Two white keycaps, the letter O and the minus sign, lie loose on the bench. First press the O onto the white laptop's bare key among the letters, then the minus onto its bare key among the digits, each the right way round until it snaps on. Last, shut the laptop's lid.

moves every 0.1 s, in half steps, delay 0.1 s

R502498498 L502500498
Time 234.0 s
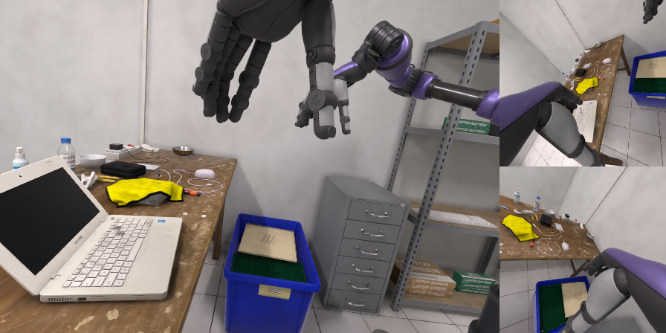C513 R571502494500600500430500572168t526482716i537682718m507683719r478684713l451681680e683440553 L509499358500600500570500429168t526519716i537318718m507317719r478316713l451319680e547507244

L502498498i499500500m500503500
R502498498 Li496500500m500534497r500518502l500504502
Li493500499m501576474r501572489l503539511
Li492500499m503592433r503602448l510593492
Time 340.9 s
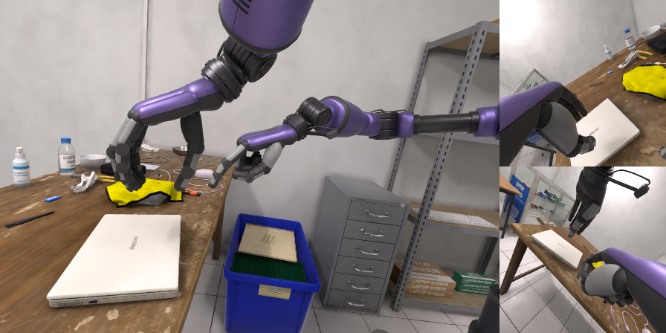C513 R505558440480598494405480475000t557636665i550693712m509570612r483566603l462565596e652493523 L455541388494600499598506517063t526463718i537373719m507373719r478372713l452369691e528411288

R502494500
hold
hold
hold
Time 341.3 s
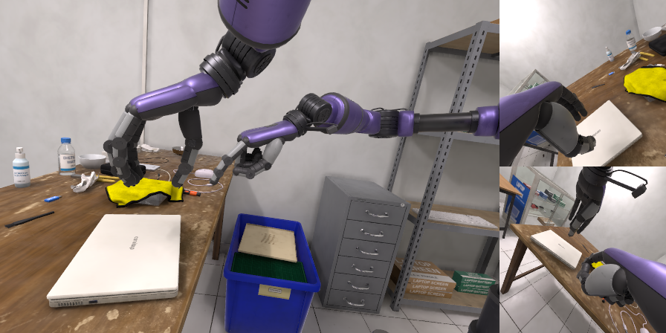C513 R506556441481598494405481475000t557636665i550693712m509570612r483566603l462565596e652492523 L453540388493600499598507517063t526463718i537373719m507373719r478372713l452369691e528411288

hold
L502498496
hold
hold
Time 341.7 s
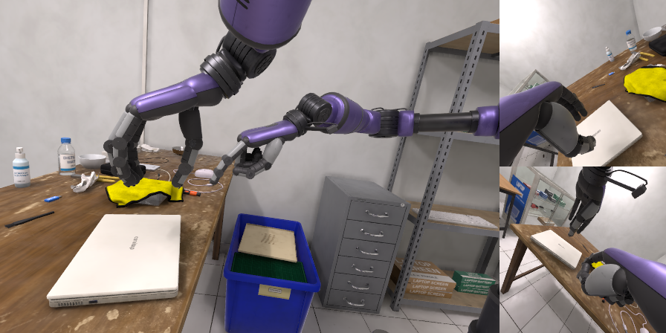C513 R506556441482598495405481475000t557636665i550693712m509570612r483566603l462565596e651492523 L454540388493600499598507517063t526463718i537373719m507373719r478372713l452369691e528411289

hold
hold
hold
hold
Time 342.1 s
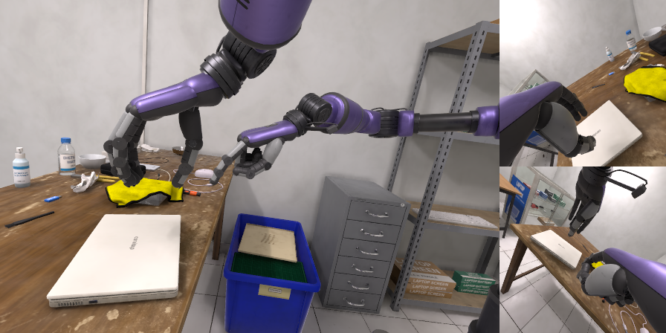C513 R506556441482598495405481475000t557636665i550693712m509570612r483566603l462565596e652492523 L454540388493600499598507517063t526463718i537373719m507373719r478372713l452369691e528411288

done
